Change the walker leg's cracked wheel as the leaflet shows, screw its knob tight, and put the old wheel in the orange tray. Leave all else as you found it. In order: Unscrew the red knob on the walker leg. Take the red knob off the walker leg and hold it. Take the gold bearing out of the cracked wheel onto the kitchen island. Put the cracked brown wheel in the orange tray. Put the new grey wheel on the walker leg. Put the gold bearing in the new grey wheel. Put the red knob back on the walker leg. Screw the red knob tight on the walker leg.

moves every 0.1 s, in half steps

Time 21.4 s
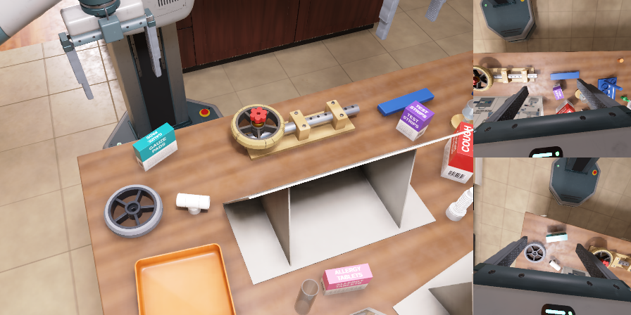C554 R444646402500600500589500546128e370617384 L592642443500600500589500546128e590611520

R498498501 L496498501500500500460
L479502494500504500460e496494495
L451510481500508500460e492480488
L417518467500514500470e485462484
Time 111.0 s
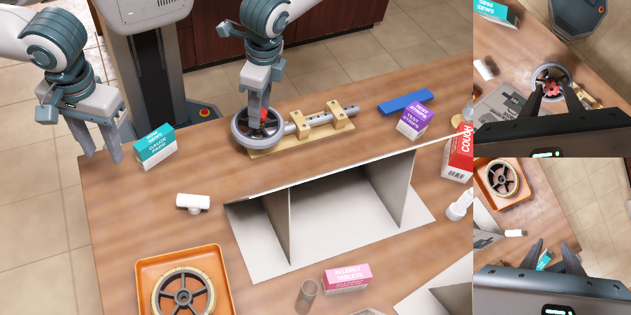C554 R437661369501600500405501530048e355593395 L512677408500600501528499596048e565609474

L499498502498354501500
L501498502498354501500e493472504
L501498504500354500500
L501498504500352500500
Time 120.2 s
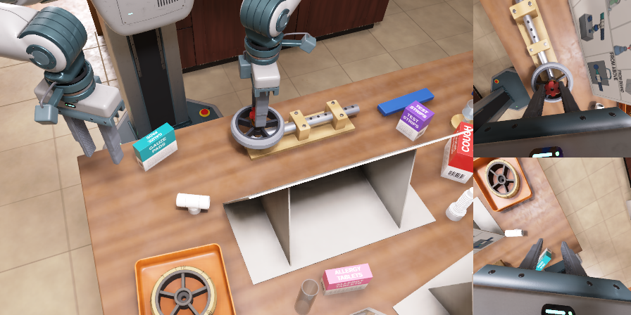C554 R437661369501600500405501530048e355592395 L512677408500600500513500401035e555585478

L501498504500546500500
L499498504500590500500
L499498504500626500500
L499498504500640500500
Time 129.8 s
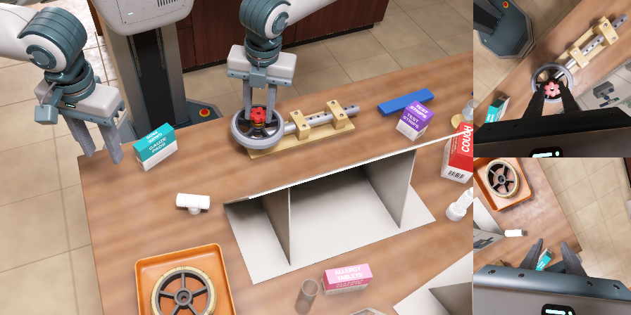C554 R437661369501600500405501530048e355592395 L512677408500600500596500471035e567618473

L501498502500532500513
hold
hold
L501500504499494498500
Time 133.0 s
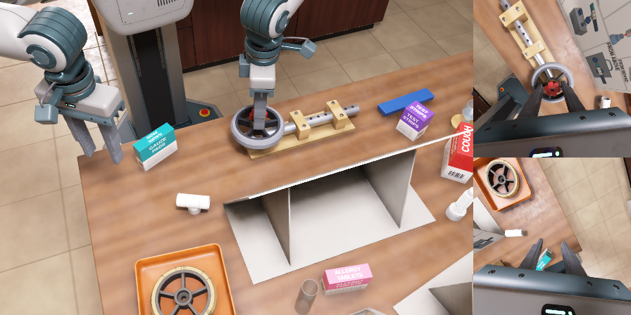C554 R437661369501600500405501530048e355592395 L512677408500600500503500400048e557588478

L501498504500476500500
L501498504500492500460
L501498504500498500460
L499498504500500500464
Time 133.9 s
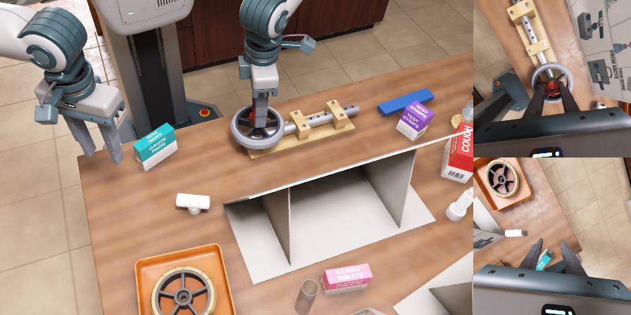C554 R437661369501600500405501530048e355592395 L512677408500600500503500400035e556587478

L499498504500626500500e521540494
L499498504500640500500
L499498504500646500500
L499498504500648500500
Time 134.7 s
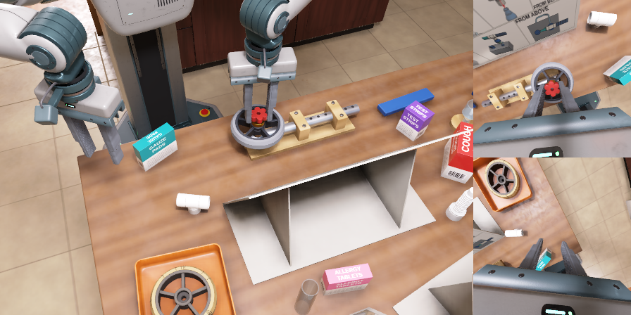C554 R437661369501600500405501530048e355592395 L512678408500600500400500496035e563599476

L502498506500646500500
L502498506500646500500e508534491
L502498506500648500500
L502498506500648500500
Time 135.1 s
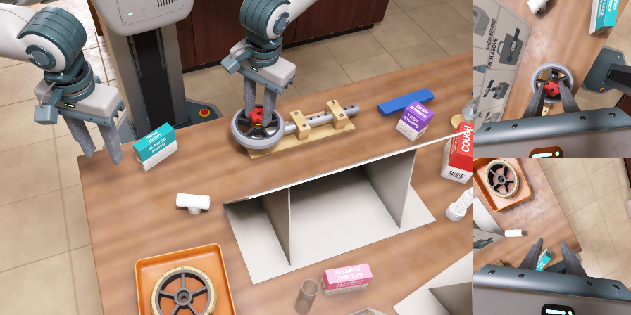C554 R437661369501600500405501530048e355592395 L512678408499600500428500569035e564604475

L502498506500648500500
L502498506500646500500e503530491
L504498505500644500500
L504498505500638500500
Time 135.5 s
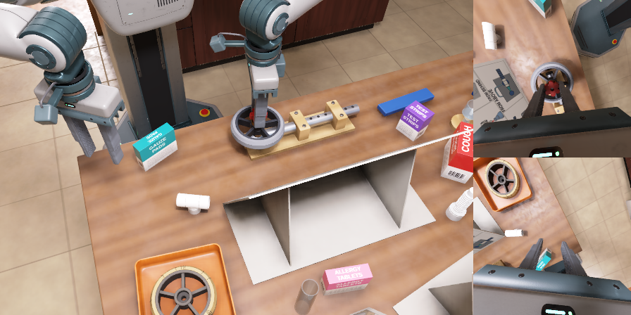C554 R437661369501600500405501530048e355592395 L512678408500600501499499600035e565609474

L504498505500614500500
L504498505500586500500
L503498503500566500500
L503498503500556500500
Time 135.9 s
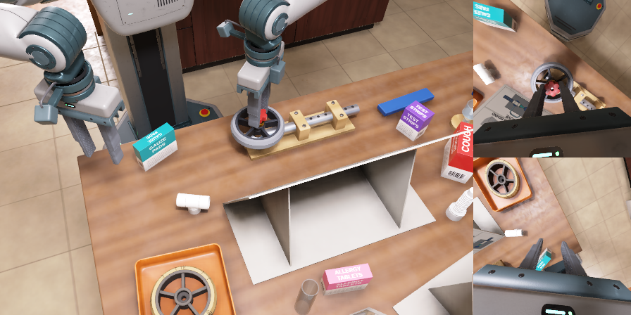C554 R437661369501600500405501530048e355592395 L512678408500600501546499589035e566612474

L503498503500552500500e499504498
L503498503500550500500
L503498503500536500500
L503498503500524500500
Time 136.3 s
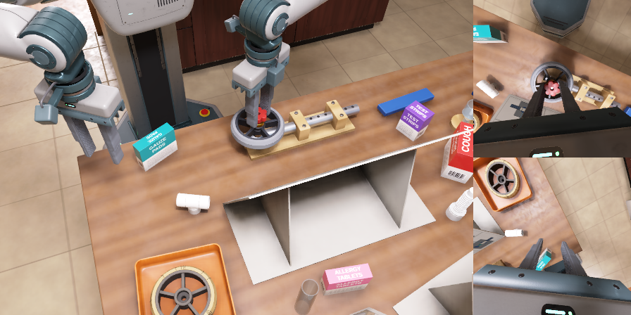C554 R437661369501600500405501530048e355592395 L512678408500600500564500577036e566613474

hold
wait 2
L500498506500506500500
hold
hold
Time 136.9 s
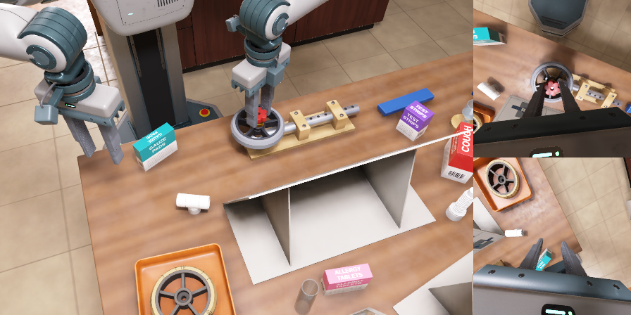C554 R437661369501600500405501530048e355592395 L512678408500600500566500576036e566613474

L500498506500506500524
hold
hold
L501498502
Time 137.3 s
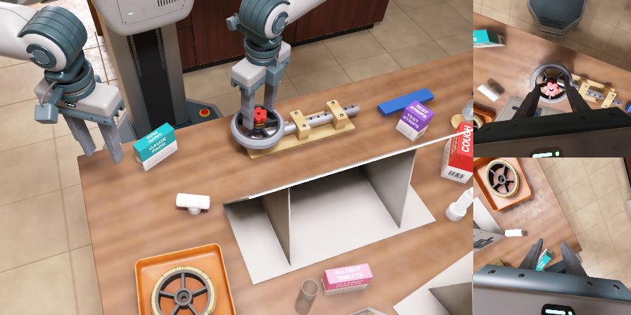C554 R437661369501600500405501530048e355592395 L512678408500600500567500574060e566613474

L501488502
L501468502
L499440504
L496414507
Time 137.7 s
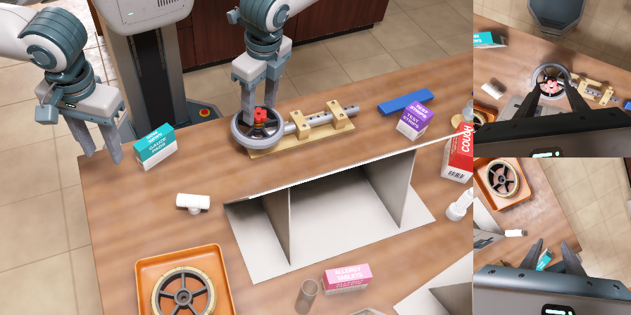C554 R437661369501600500405501530048e355592395 L512674408500600500567500574060e566611474

L490398516
L483394526
L479402534
L481420533
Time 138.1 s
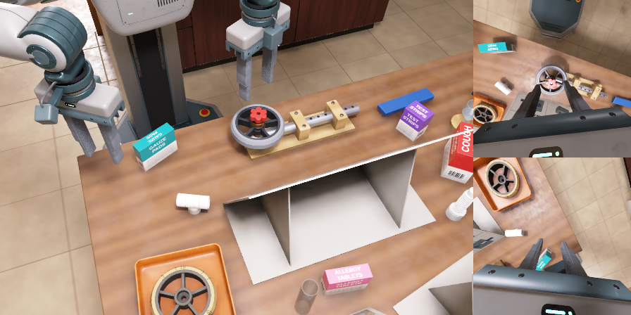C554 R437661369501600500405501530048e355592395 L509656412500600500567500574060e564603476

L485442525
L491464517
L495480510
hold
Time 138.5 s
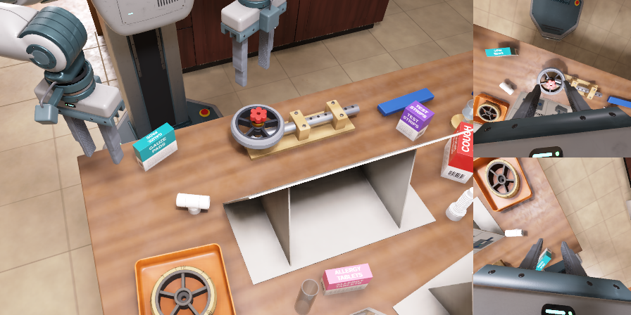C554 R437661369501600500405501530048e355592395 L508650414500600500567500574060e563599477

hold
hold
hold
hold
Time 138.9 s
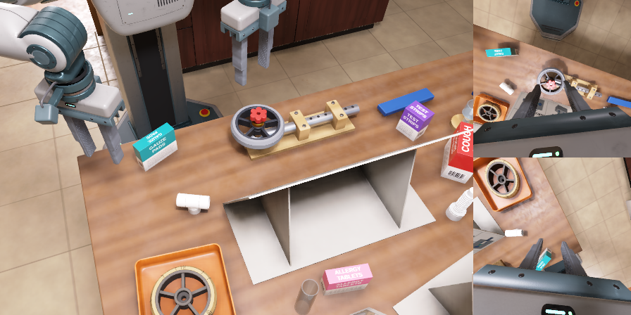C554 R437661369501600500405501530048e355592395 L508650414500600500567500574060e563598477

hold
hold
hold
hold
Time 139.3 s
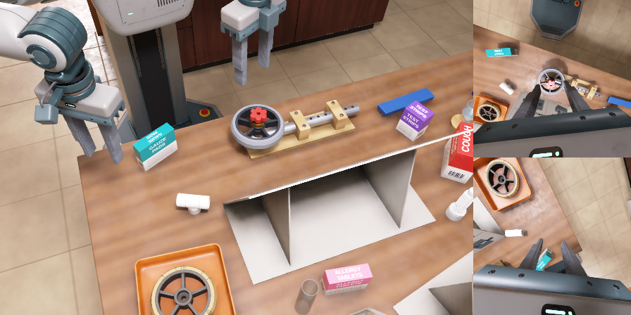C554 R437661369501600500405501530048e355592395 L508650414500600500567500574060e563598477

done
